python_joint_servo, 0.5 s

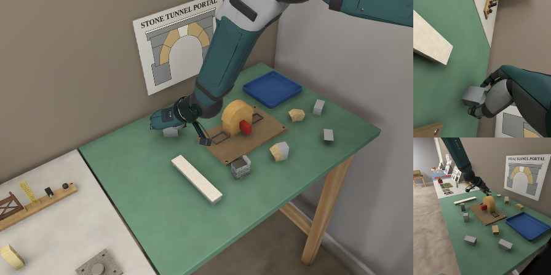R joints 24 80 77 -28 -54, 675 -292 36, 17 -61 -77, 96 28 0, 35, tips 15 13 125, 15 81 126, 7 44 73. Torso joints 869. Base. Camera 360 356 655, 22 -69 -69, -97 -25 -5
arm.servo_j([0.416, 1.389, 1.338, -0.487, -0.940])
arm.gripper.move(0.035)
arm.move_thumb(0.015, 0.013, 0.125)
arm.move_index(0.015, 0.081, 0.126)
arm.move_middle(0.007, 0.044, 0.073)
torso.move(0.869)
base.move(0.000, 0.000, 0.000)

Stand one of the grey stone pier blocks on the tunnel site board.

arm.servo_j([0.421, 1.326, 1.391, -0.480, -0.857])
arm.gripper.move(0.028)
arm.move_thumb(0.015, 0.018, 0.125)
arm.move_index(0.015, 0.076, 0.126)
arm.move_middle(0.007, 0.044, 0.074)
